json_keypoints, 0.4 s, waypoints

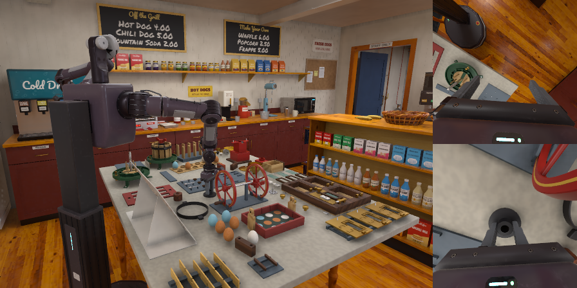R 466 -307 26, 0 0 -100, -100 3 0, 33. L 238 568 403, 0 0 -100, 0 100 0, 110. Base. Camera -730 -1067 621, 84 50 -22, 51 -86 -1
{"right": {"points": [466.1, -306.2, 145.8, 492.2, -307.4, 25.7, 439.5, -305.7, 25.9]}, "left": {"points": [238.3, 568.6, 523.3, 238.0, 633.4, 403.2, 238.0, 503.4, 403.4]}, "base": [0.0, 0.0, 0.000]}

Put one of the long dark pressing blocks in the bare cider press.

{"right": {"points": [466.7, -306.7, 296.5, 476.9, -307.2, 176.5, 456.9, -306.6, 176.5]}, "left": {"points": [237.9, 568.7, 523.4, 237.6, 633.2, 403.2, 237.7, 503.2, 403.7]}, "base": [0.0, -0.1, 0.000]}
